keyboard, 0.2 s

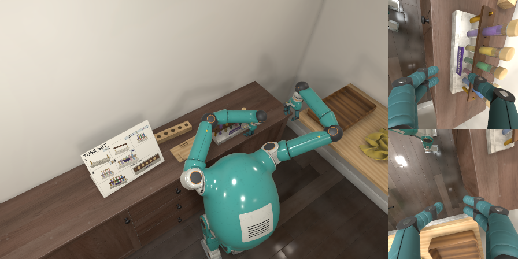R 611 1344 1216, -1 100 1, -37 -1 93, 38, tips 0 -28 145, 12 27 146, -12 27 147. L 335 1444 1194, -24 90 37, -50 -44 75, 56, tips 0 37 146, 12 -36 147, -12 -36 147. Base. Camera 2382, 1 77 63, 100 -2 0

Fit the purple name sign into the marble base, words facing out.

L> d1 r3 s2 k1 l1
